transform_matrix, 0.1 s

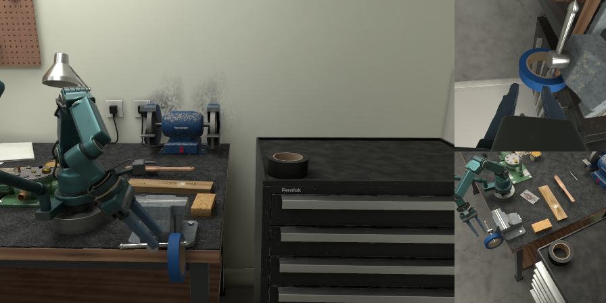R 288 -233 96, 53 22 -82, -9 97 21, 33. Camera 521 -980 511, -9 96 -28, 100 10 0
matrix: -0.846 -0.087 0.525 0.288 0.038 0.975 0.221 -0.233 -0.531 0.207 -0.822 0.096; gripper: 0.033

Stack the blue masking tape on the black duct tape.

matrix: -0.847 -0.088 0.524 0.289 0.035 0.975 0.219 -0.233 -0.530 0.204 -0.823 0.092
